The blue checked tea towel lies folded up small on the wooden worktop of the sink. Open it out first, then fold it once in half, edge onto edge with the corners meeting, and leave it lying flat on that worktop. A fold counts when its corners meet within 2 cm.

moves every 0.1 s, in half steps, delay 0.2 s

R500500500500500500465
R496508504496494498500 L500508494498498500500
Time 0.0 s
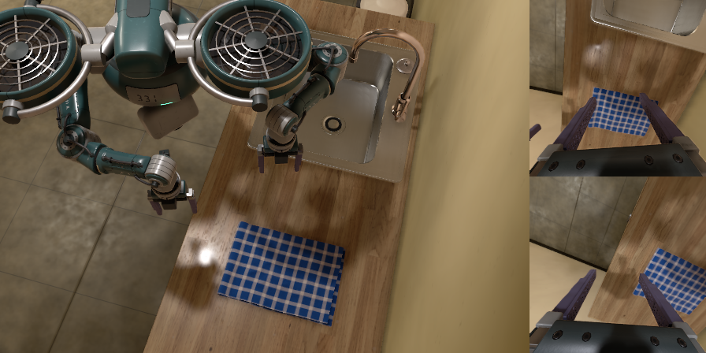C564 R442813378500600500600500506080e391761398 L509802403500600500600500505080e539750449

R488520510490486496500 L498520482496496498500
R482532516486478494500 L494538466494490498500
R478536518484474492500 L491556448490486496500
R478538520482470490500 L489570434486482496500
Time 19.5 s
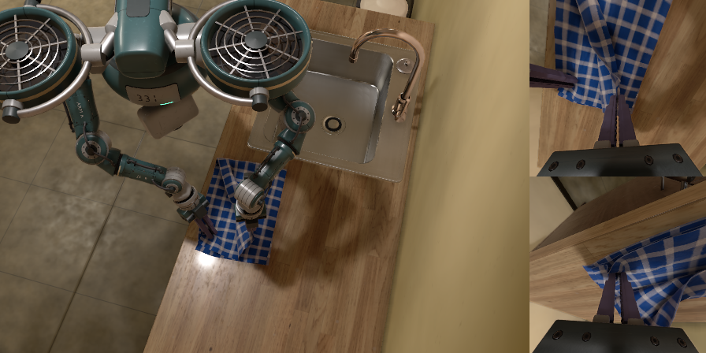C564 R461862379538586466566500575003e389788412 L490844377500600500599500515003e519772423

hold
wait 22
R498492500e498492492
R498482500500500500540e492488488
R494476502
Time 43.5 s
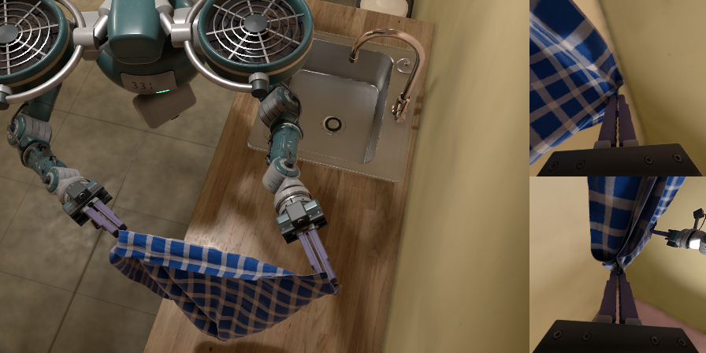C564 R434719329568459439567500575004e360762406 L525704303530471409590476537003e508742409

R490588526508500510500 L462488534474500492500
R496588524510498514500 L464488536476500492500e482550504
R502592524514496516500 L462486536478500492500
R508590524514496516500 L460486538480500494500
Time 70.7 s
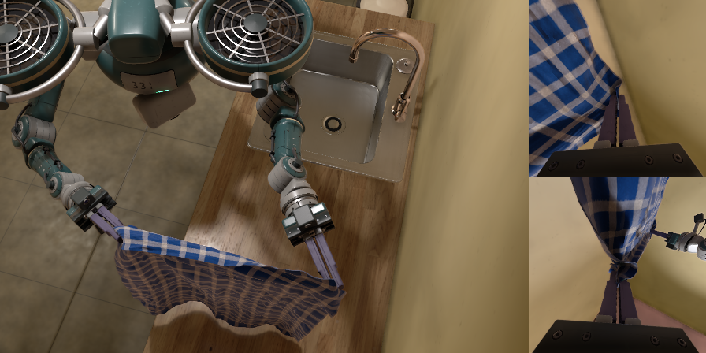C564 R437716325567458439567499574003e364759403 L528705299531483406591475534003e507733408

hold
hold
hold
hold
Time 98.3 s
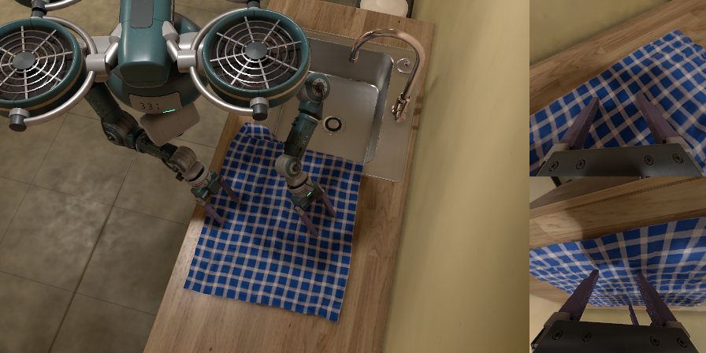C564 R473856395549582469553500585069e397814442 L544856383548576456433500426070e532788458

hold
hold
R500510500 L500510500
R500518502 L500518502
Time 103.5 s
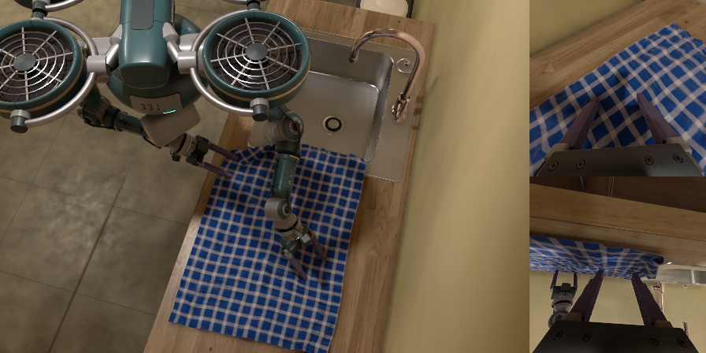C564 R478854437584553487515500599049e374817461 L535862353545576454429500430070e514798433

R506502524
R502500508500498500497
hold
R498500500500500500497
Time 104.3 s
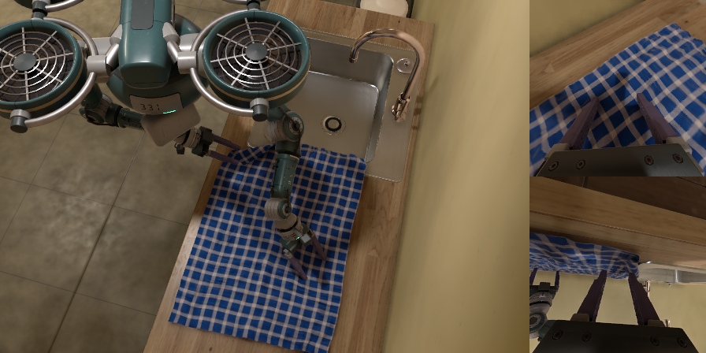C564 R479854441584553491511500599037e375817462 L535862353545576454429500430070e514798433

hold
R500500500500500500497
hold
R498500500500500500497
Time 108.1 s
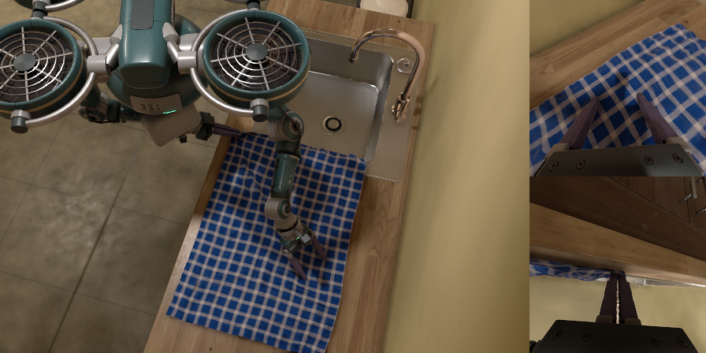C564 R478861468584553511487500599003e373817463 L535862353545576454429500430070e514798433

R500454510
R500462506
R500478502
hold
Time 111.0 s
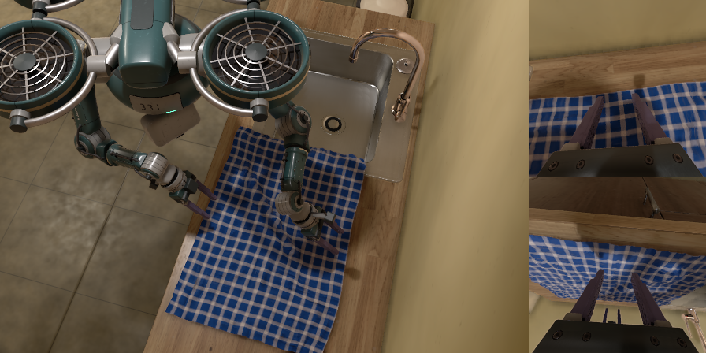C564 R460849395555582484528500596050e379811429 L552849368562577482472500404052e519794434

hold
hold
hold
hold
hold
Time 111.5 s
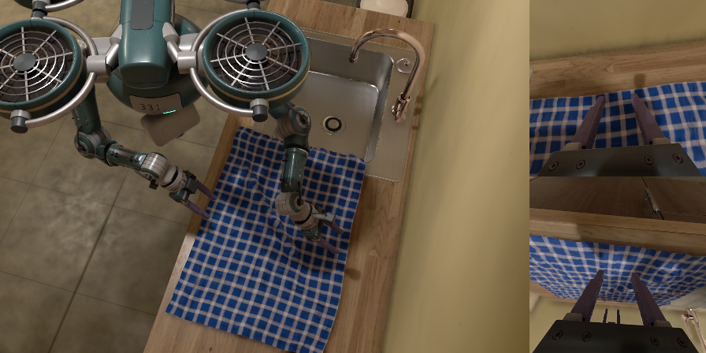C564 R460849395555582484528500596050e379811430 L552849368562577483472501404049e518794434

R504516498500502500500 L500514492500496500500
R510530498500504500500 L498530484500494500500
R512542498500504500500 L496542476498492500500
R512544500500504500500 L498544478498492500500
R508540500500504500500 L498540484500494500500
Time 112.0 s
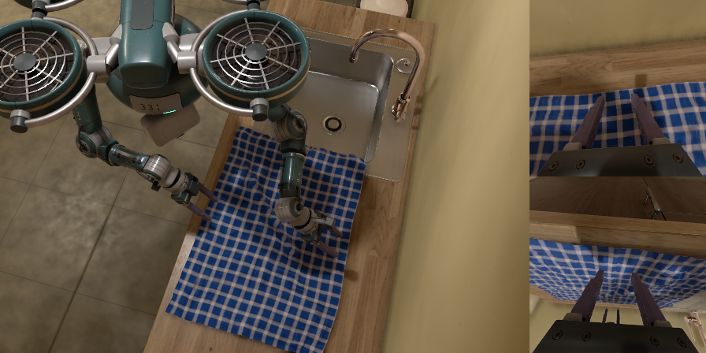C564 R462855394555582483530500595050e380812431 L552855365562577485477500403049e514795429

R506532500 L498532492
R502526500 L498526496
R500522500 L500522498
R500514500 L500514500
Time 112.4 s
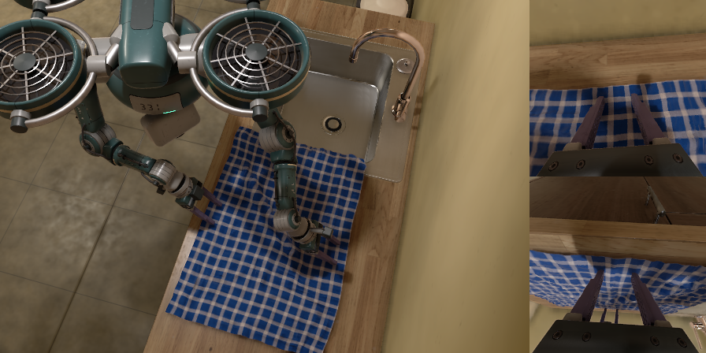C564 R463861394555582482531500595050e382813433 L551861363563577487478501402049e507795423

hold
hold
hold
R498504502500500500497 L498506504500500502497
hold
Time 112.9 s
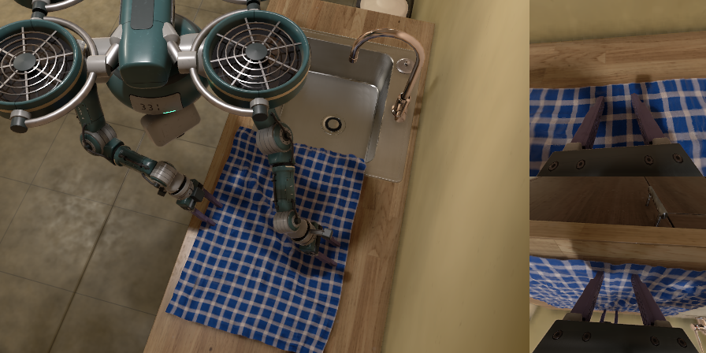C564 R463862394555582482531500595050e382813433 L552862363563576486478500402049e506795422

hold
hold
R498504502500500502497 L498506504502500500497
R498504502500500502497
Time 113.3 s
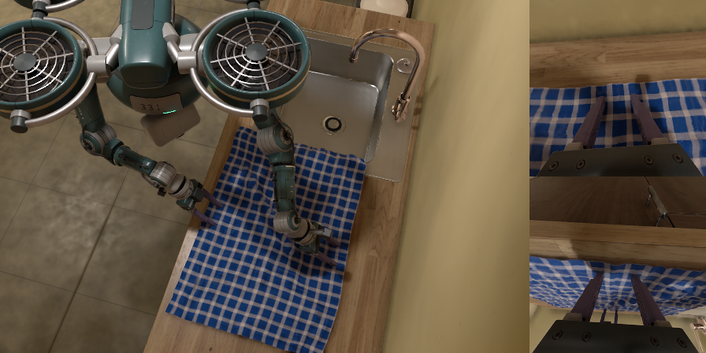C564 R463862394555581482531500595047e382813433 L552862363563577486478500402046e506795422

R498504500500500502497 L498506504500500502497
R496504500500500502497 L498506504500500502500
R496504500500500502497 L498506504502500502497
R496504500500500502497 L498506504
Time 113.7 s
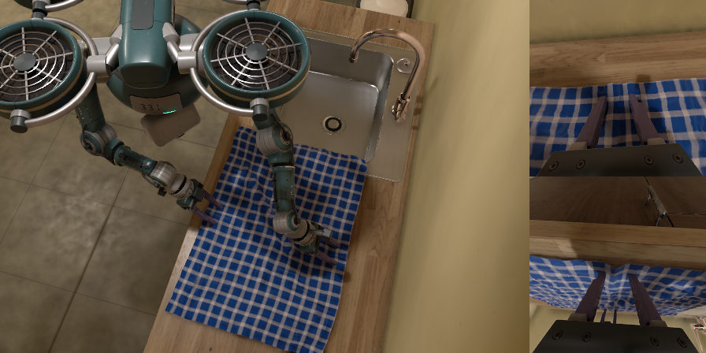C564 R463862394555582482531500595042e382813433 L552862363563576486478499402041e506795422

R498504502500500500497 L498506504500500500497
R498504502500500500497
R496504502500500502497 L498506506502498502497
R496504500500502502497
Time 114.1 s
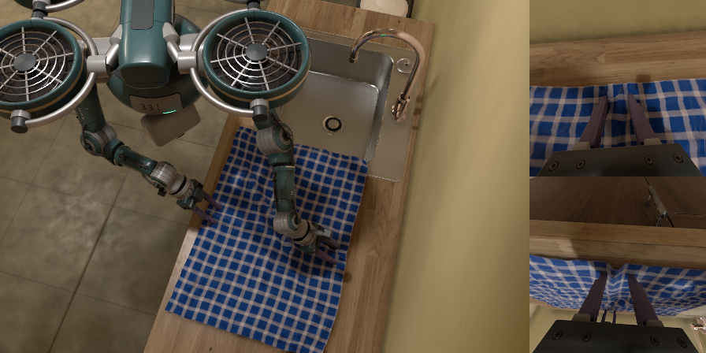C564 R463862394555581482531500595036e382813433 L552862363563576485478500402035e506795422

R496504500500502502497 L498506504502500502497
R498504502500500502497
R498504502500500502497 L498506504500500500497
R496504502500500500497
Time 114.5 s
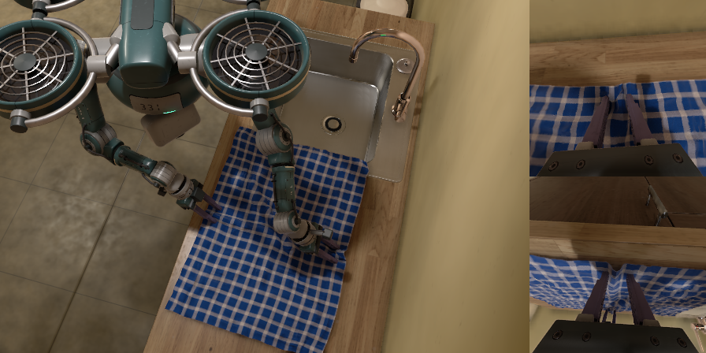C564 R463862394555582482531500595030e382813433 L552862363563576486478500402030e506794422

R496504500500500500497 L498506506502500502497
R496504500500500502497 L498506506502500502500
R496504500500500502497 L498506504500500502497
R498504502500500502497
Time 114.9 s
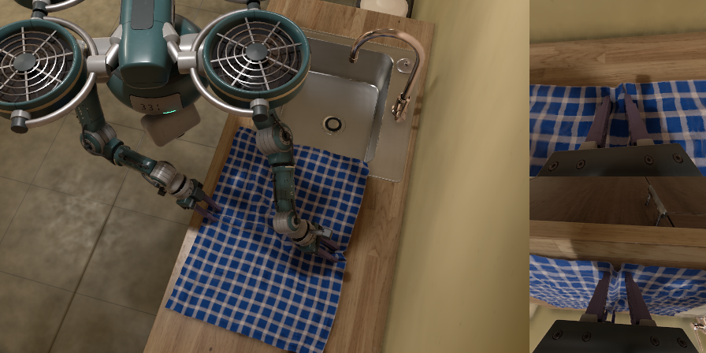C564 R463862394555581482531500595025e382813433 L552862363563576486478500402024e506794422

R498504502500500502497 L498506504502500502497
R496504500500500502497
R496504500500500500497 L498506504500500500497
R496504500500500500497 L498506504500500500500
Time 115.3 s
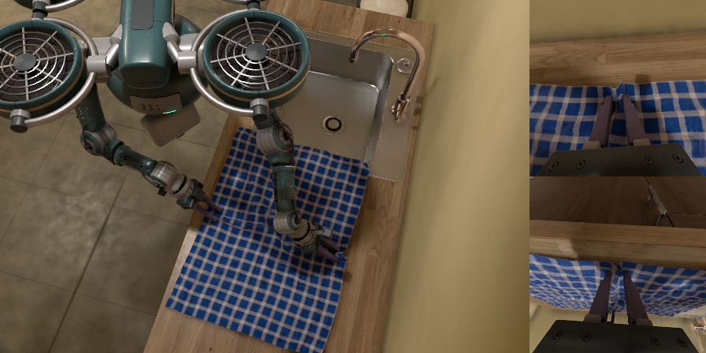C564 R463862394555582482531500595019e382813433 L552862363563577486478500402019e506794422

R496504502500500502497 L498506506500500502497
R496504502500500502497 L498506504502500502500
R498504500500500502497 L498506504502500502497
R496504500500500502497
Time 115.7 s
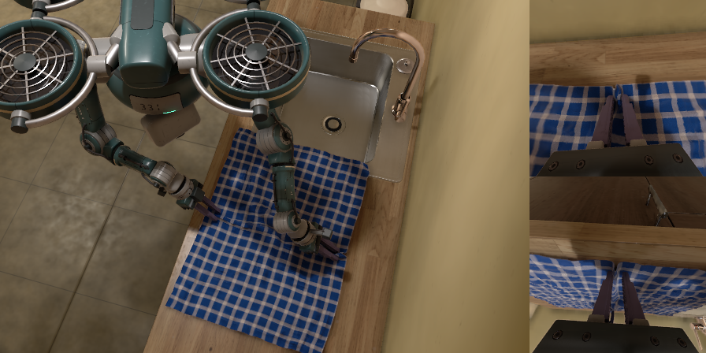C564 R463862394555581482531500595014e382813433 L552862363563576486478499402014e506795422

R496504502502500502497 L498506506500500502497
R496504502502500502497
L498506506502498500497
R498504504500500500497 L498506506502498500500
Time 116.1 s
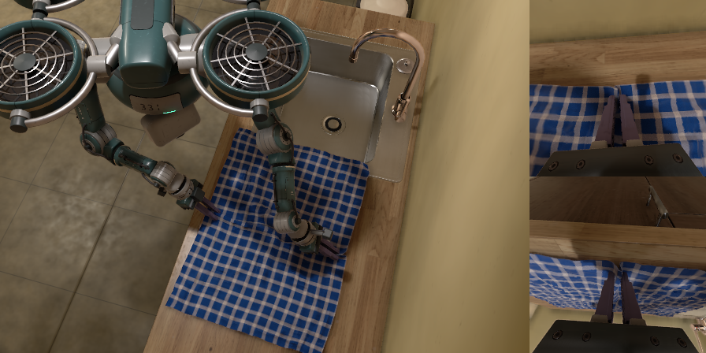C564 R463862394555582482531500595008e382813433 L552862363563577485478499402008e506795422

hold
hold
hold
R498504502502500502497
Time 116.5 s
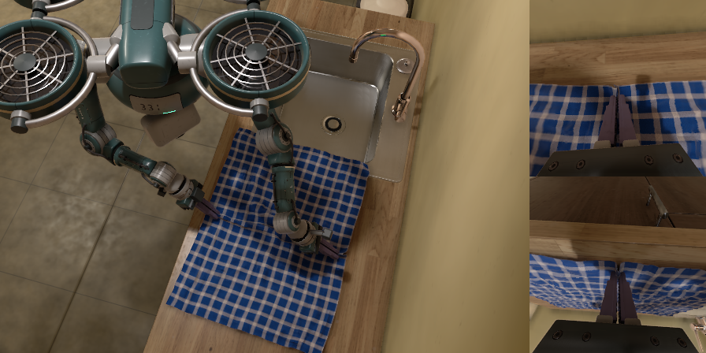C564 R463862394555581482531500595002e382813433 L552862363563576486479500402003e506794422

hold
hold
R498504504500500500507
R498504504500500500540 L498506506502500502540
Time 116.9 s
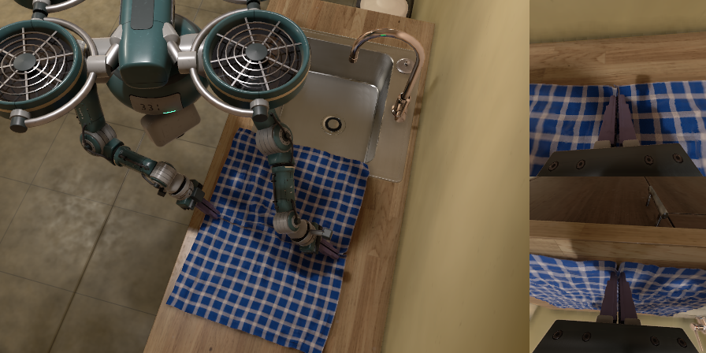C564 R463862394555582482531500595002e382813433 L552862363563576486479500402003e506794422

R498504502500500502540 L498506506502500502540
R498504502500500502540 L498506506502500502540
R498504502500500502540 L498506506500500502540
R498504504502500500536 L498506506500500502540
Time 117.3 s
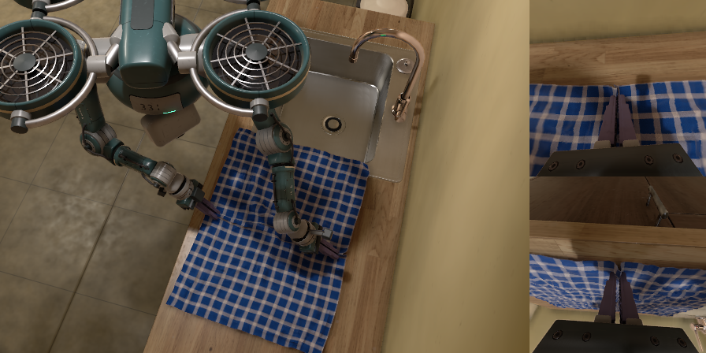C564 R463862394555582482531500595014e382813433 L552862363563576486478500402003e506794422

L498506504500500502538
hold
hold
hold
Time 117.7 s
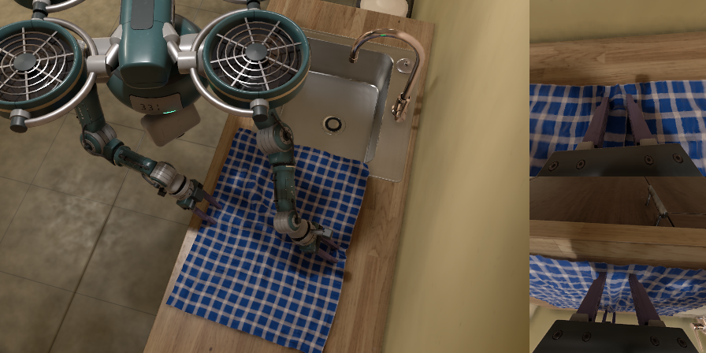C564 R463862394555581482531500595049e382813433 L552862363563576486478499402038e506795422

L498506506
hold
L498506506502498500500
hold
hold
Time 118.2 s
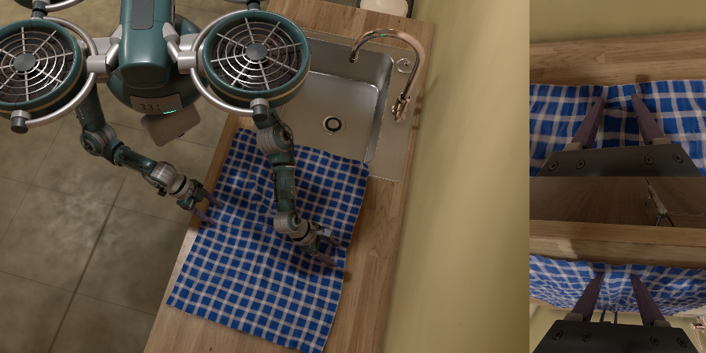C564 R463862394555581482531500595049e382813433 L552862363563576486478500402049e506795422

hold
R496492502 L500494506
R496480504 L500484508
R502472508 L502474512
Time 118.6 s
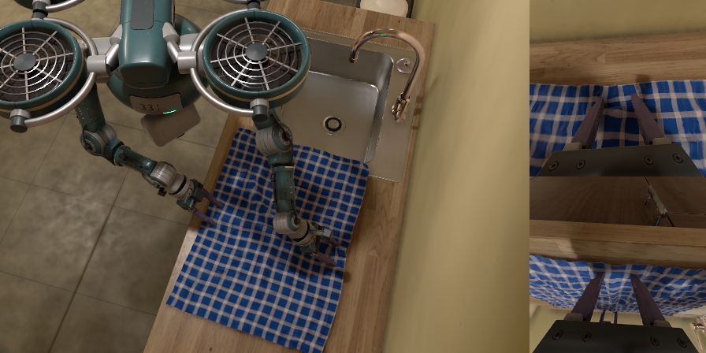C564 R463861395555582482531500595050e382813433 L552861363563576486479500402049e506795422

R504474510 L504474514
R504484510 L504484510
hold
hold
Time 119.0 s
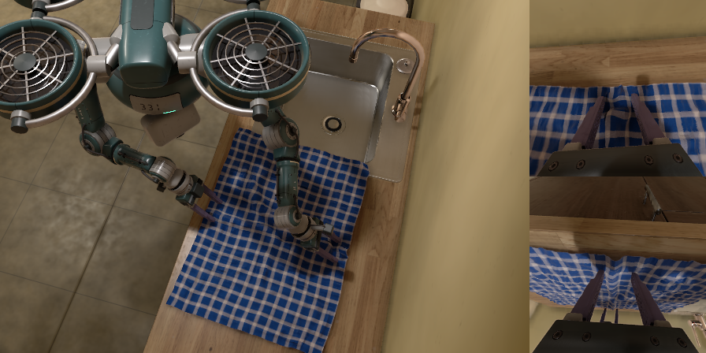C564 R463857396555582482531500595050e382813433 L552857365563577486479500402049e511795427

hold
R502508502 L500512502500506500500
R502516504500498500500 L502522504500510500500
R502522506 L504528506500508500500
R502520502 L502524502
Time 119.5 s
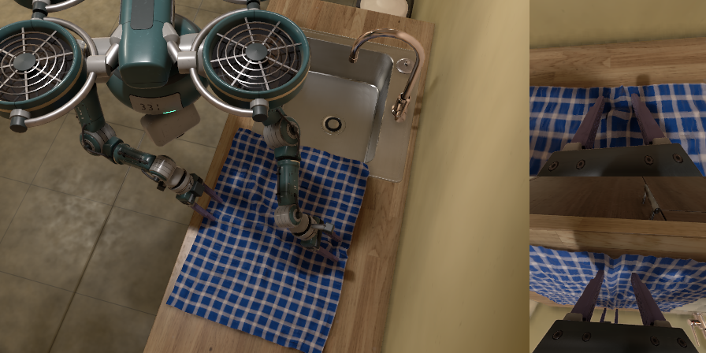C564 R464858396555582482531500595050e382813433 L552858366562577485477500403049e511796428

R500520500 L500516500
R500516500
R498512502
hold
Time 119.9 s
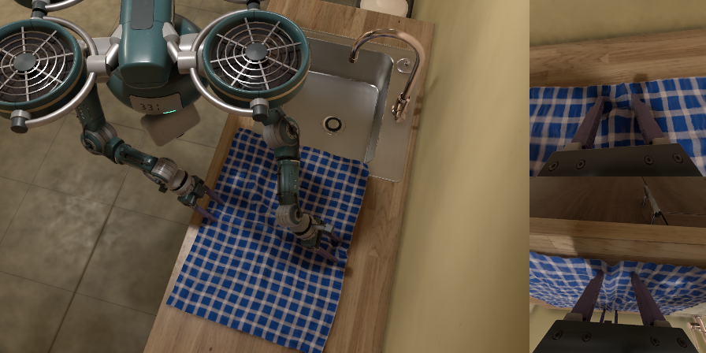C564 R464862397555582483530500595050e382813434 L553862366562576483474500403049e510797428

hold
R498504502500500502497 L498504502502500502497
hold
hold
L498506502500500500500
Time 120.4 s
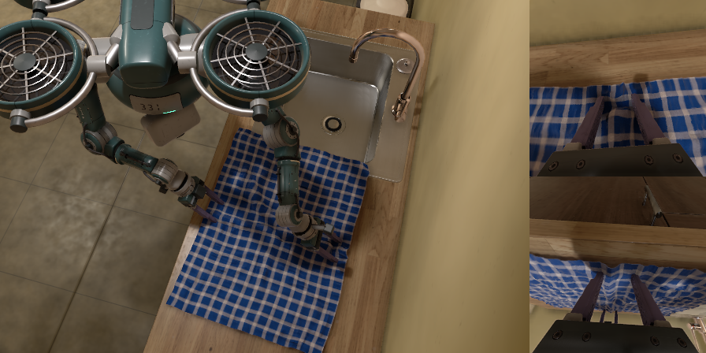C564 R464862397555582482530500595050e382813434 L553862366562577484474500403049e510796427

R498504502500500500497 L498506504500500500497
R498504502500500500497 L498504504
L498504504502500502497
R498504502500500502497
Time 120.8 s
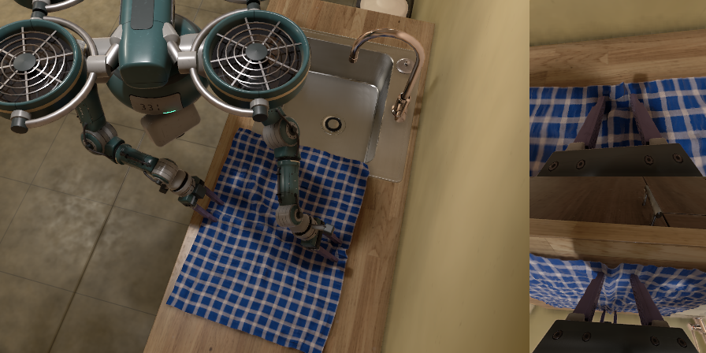C564 R464862397555581482530500595044e382813434 L553862366562576483474500403044e510797428

L498504504502500500497
R498504500500500502497
L498506504500500500497
R496504500500500500497
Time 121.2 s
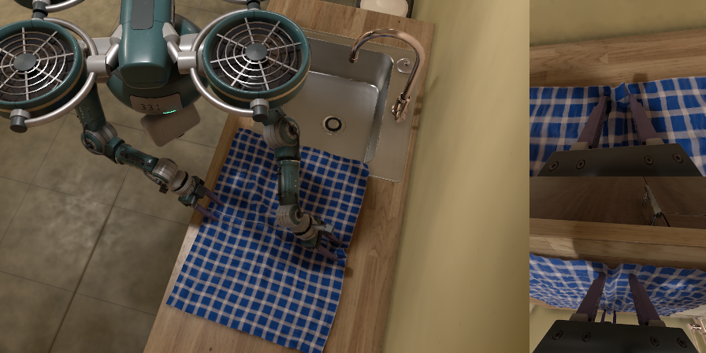C564 R464862397555582482530500595038e382813434 L553862366562576483474500403039e510797428

L498504504502500502497
R496504502500500502497
L500506504502500502497
R498504502502500502497 L500506504500500500500
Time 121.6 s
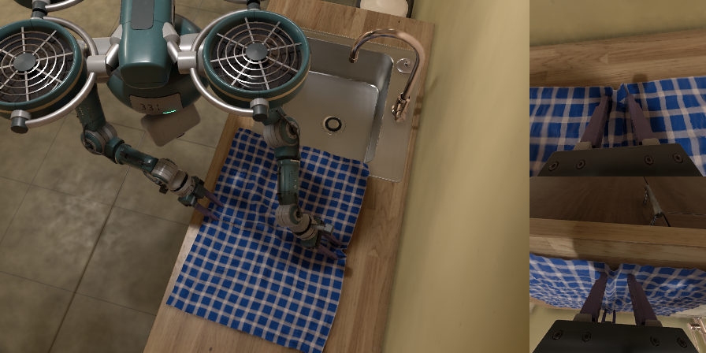C564 R464862397555581482530500595033e382813434 L553862366562577483474500404033e511797428

L498504504500498500497
R498504502500500500497
L498506504502500502497
R498504502500500502497
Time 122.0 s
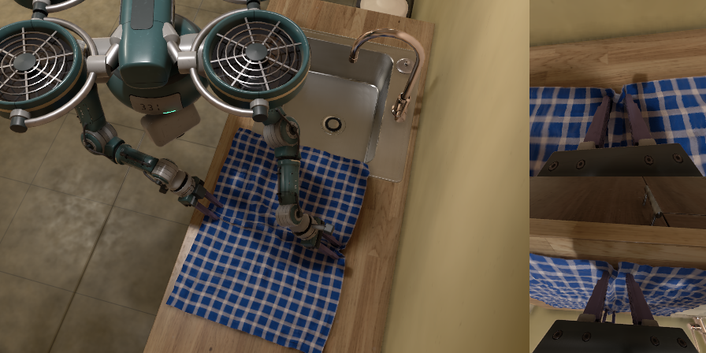C564 R464862397555582483530500595027e382813434 L553862366562576483474500403027e510797428

L500504504502500500497
R498504502500500502497
L498504504500500500497
R498504502500500500497
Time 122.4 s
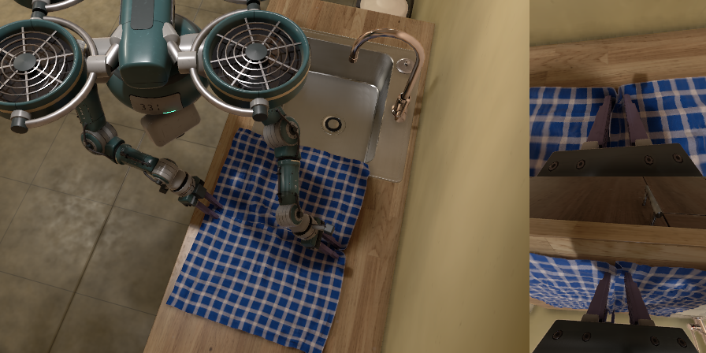C564 R464862397555582482530500595021e382813434 L553862366562576483474500403022e510797428

L498506504500500502497
R498504502502500500497
L500504502502498502497
R498504502502500502497
